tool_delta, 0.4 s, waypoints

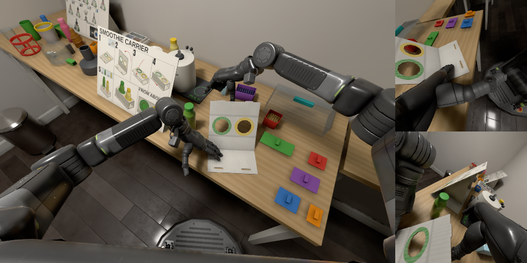R 78 468 486, -13 99 -5, -88 -10 47, 70, tips 14 -12 123, 16 101 125, 6 43 74, -10 40 66, -21 40 59. L -25 595 289, -22 94 -24, -97 -24 -5, 96, tips 112 -17 71, 27 -145 95, 9 -159 94, -14 -150 91, -23 -33 62. Base. Camera 607, 0 82 57, 100 0 0

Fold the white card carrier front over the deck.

R528486484513500533501t502500500i500504498m500500500r500499500l500500500 L499502509493502498500t500500500i500501501m496506508r497505506l500500501 B500500500
